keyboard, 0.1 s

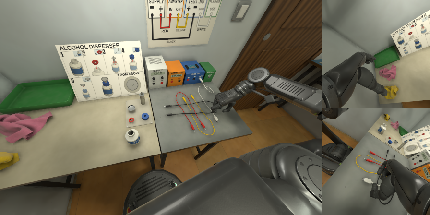R 325 463 335, 0 100 -10, -99 -1 -11, 18, tips 17 24 107, 17 71 108, 6 44 74, -10 41 66, -21 39 60. L -525 33 162, 0 100 0, 40 0 -92, 96, tips 15 12 123, 21 -106 124, 4 -106 125, -13 -107 122, -28 -104 102. Base. Head -24 48. Camera 513, 2 79 61, 100 -3 0

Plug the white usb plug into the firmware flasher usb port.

R> d1 f4 s2 q1
